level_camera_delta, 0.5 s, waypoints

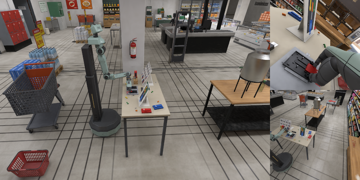R -81 1236 1995, -1 100 1, 2 1 -100, 14, tips 20 33 148, 21 77 150, 9 54 76, -13 52 68. Base. Camera 2133, 0 52 85, 100 0 0

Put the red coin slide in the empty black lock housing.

R500501500500500500504t500497500i499503500m500500500r500500500 B500500500
